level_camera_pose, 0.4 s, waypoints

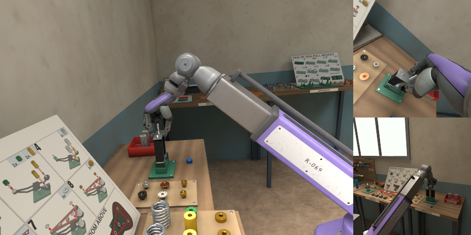R -79 228 676, 0 100 -1, -100 0 10, 21, tips 15 29 122, 24 65 123, 6 66 123, -8 28 65, -17 31 57. Base. Camera 1181, -2 26 97, 100 9 0
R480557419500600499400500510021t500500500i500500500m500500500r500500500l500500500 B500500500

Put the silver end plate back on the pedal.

R480558419500600499400500510007t500503500i500498500m500499500r500500499l501500502
